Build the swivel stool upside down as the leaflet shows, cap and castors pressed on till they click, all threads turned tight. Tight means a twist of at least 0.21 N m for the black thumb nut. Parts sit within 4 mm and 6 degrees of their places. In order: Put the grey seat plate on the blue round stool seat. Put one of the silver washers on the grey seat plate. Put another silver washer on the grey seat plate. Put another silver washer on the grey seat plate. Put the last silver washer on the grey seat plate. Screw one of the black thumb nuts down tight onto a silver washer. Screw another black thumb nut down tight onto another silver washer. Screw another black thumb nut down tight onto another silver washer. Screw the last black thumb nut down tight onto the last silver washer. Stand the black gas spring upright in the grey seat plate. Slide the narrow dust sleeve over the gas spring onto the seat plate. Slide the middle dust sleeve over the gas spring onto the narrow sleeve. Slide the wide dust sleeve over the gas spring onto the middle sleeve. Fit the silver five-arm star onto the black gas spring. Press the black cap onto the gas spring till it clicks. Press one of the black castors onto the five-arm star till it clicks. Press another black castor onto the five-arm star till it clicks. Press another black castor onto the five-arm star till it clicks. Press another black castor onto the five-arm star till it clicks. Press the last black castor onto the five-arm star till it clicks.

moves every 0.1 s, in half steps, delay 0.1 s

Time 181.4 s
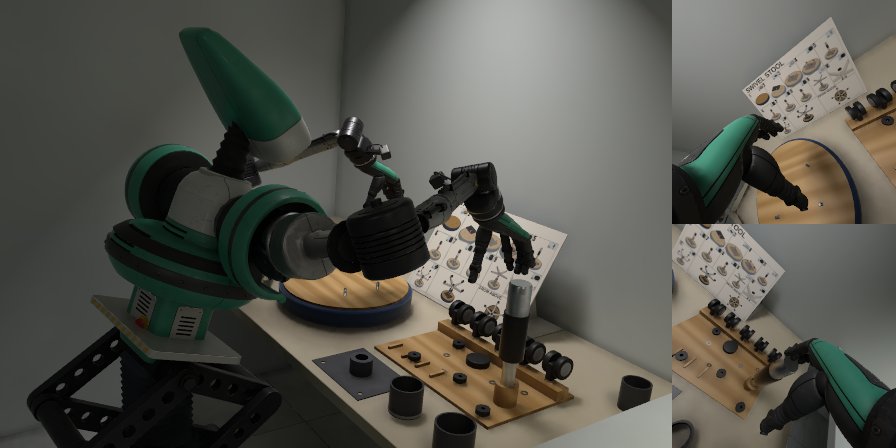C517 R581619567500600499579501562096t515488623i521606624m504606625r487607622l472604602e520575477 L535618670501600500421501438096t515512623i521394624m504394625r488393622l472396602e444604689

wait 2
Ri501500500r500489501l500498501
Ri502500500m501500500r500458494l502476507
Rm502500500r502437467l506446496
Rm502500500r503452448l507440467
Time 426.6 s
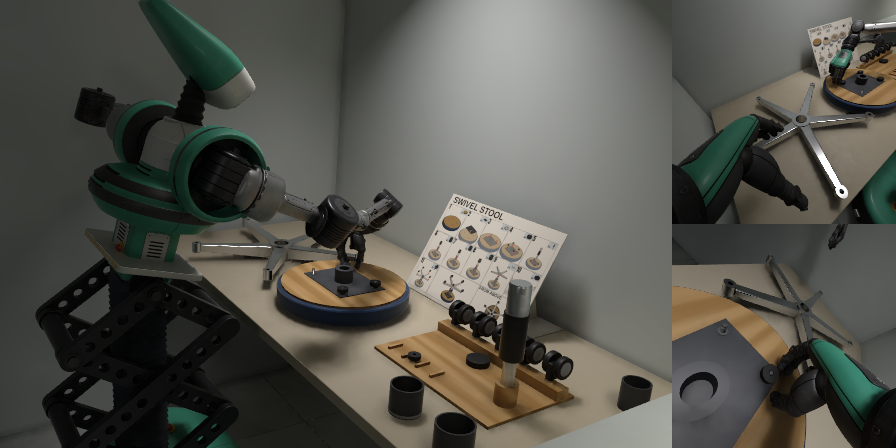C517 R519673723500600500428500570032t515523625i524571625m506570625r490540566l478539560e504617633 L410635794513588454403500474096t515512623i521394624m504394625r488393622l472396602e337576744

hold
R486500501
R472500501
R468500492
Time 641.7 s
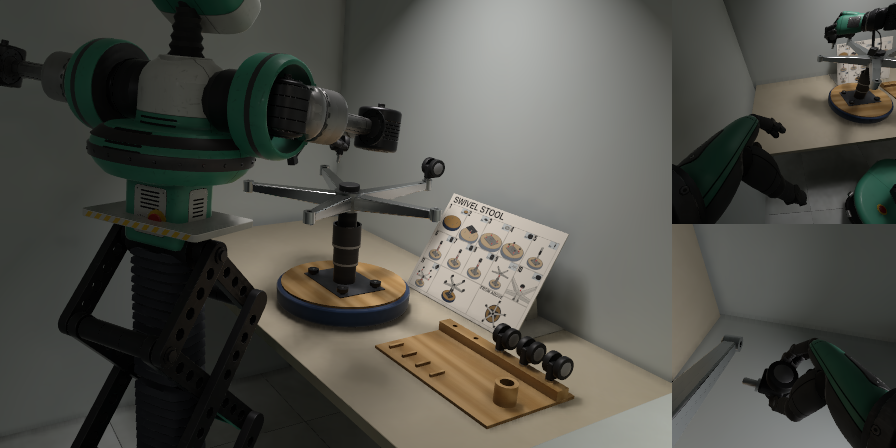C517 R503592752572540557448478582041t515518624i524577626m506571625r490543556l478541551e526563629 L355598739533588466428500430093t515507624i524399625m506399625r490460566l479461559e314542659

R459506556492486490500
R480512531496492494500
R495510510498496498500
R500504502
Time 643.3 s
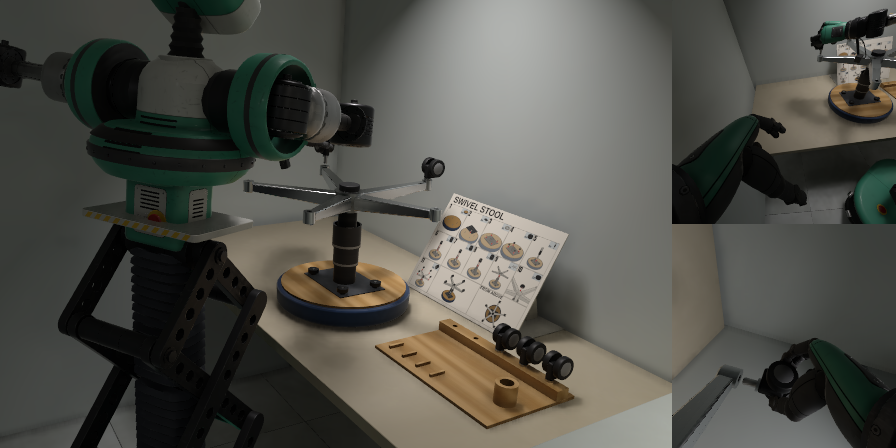C517 R494597763571535561439488578041t515518624i524577626m506571625r490543556l478541551e512563639 L355598739533588465428500430093t515507624i524399625m506399625r490460566l479461559e314542659

hold
R500500500
hold
R500504500
R500506500
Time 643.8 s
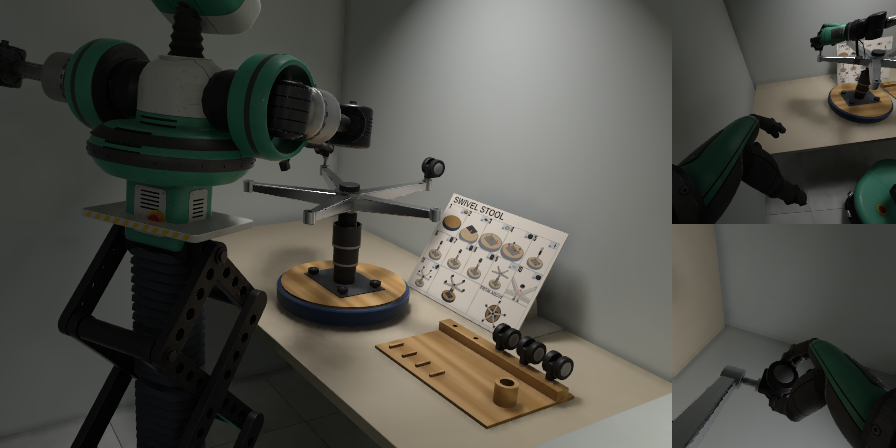C517 R494597763571535561439488578041t515518624i524577626m506571625r490543556l478541551e511564639 L355598739533588465428500430093t515507624i524399625m506399625r490460566l479461559e314542659

R500510500
R500510500
R500510500
R500508498
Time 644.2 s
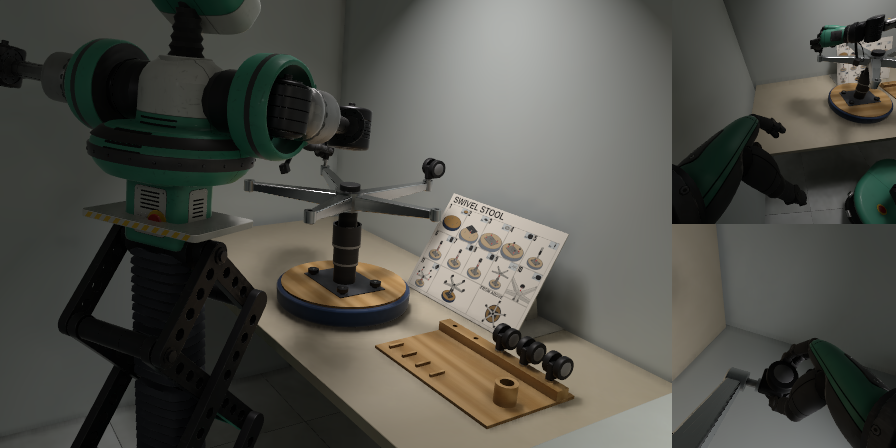C517 R494600763571535561439488578041t515518624i524577626m506571625r490543556l478541551e511565639 L355598739533588465428500430093t515507624i524399625m506399625r490460566l479461559e314542659

R500508498
R502510500
R500510500
R500508500
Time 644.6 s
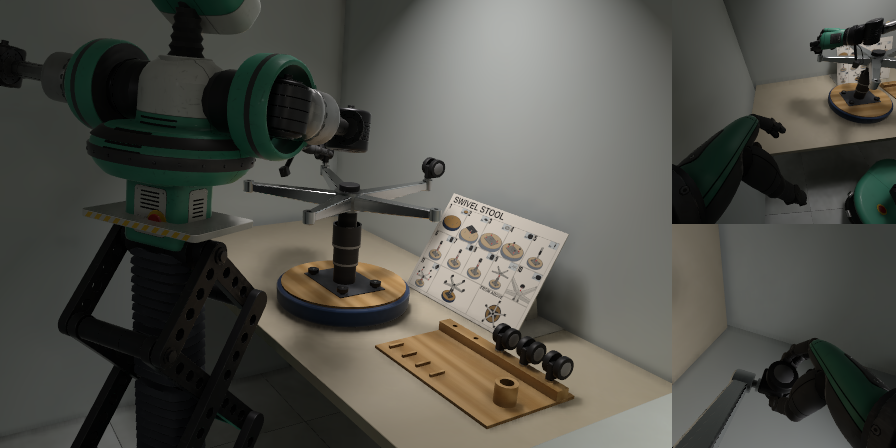C517 R494602763571535561439488578041t515518624i524577626m506571625r490543556l478541551e510566639 L355598739533588466428500430093t515507624i524399625m506399625r490460566l479461559e314542659

R500506498
hold
hold
hold
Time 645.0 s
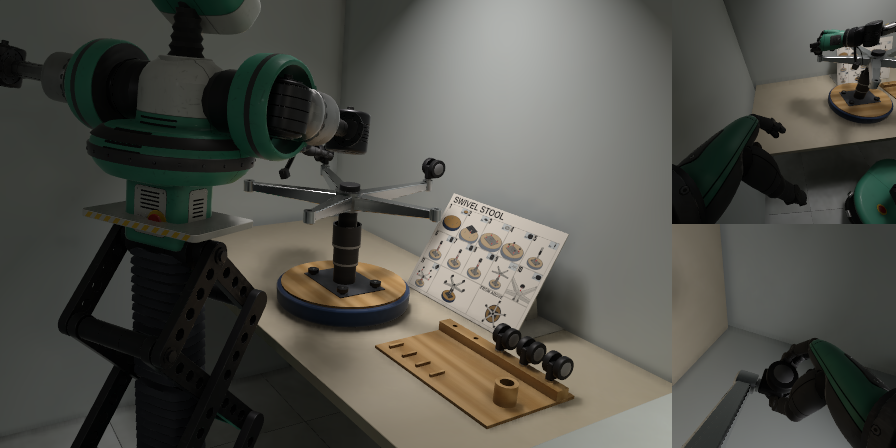C517 R494603763571535561439488578041t515518624i524577626m506571625r490543556l478541551e510567639 L355598739533588466428500430093t515507624i524399625m506399625r490460566l479461559e314542659

R500500500
R500504502
R500512502498500500500
R498520504496500500500
R498522504496500500500
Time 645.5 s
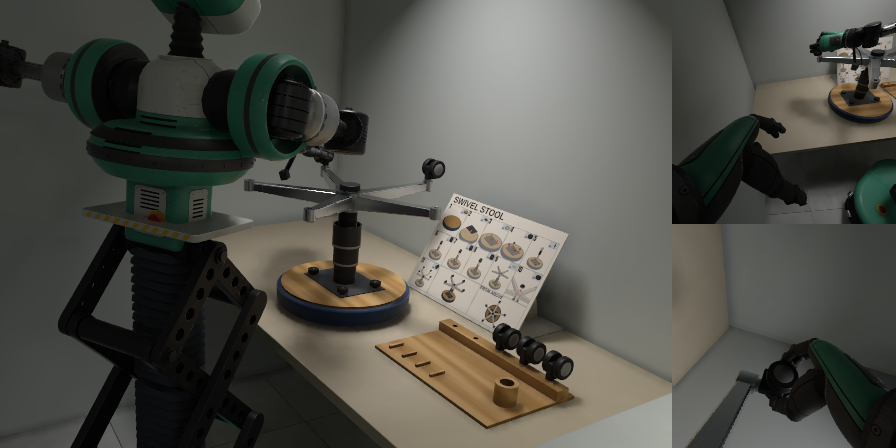C517 R494604763571535561439489578041t514518624i524577626m506571625r490543556l478541551e509567640 L355598739533588466428500430093t515507624i524399625m506399625r490460566l479461559e314542659

R498522502496500500500
R502522502496500498500
R502524502494500498500
R502526502t506540485
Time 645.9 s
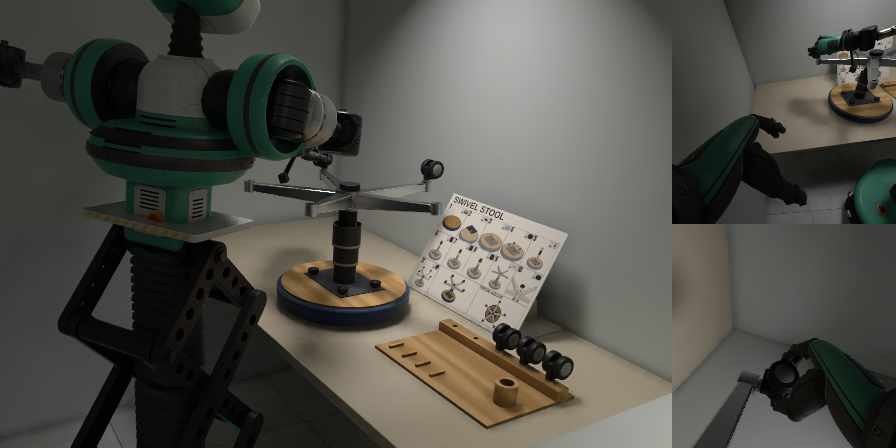C517 R493607765571535561438491578041t512519624i523578626m506572625r490543556l478541551e506568641 L355598739533588466428500430093t515507624i524399625m506399625r490460566l479461559e314542659

R504526500494502500500
R504528500
R506528498i498475494m500480492
R506528496
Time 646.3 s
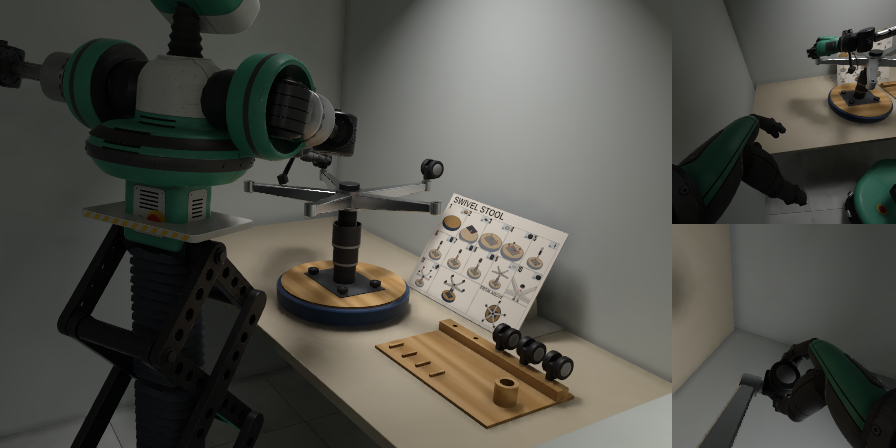C517 R493608765572535560439492578041t509519624i523578625m505573625r490543556l478541551e503569641 L355598739533588466428500430093t515507624i524399625m506399625r490460566l479461559e314542659

R506528496
R506528498
hold
hold
R506498496498500502500
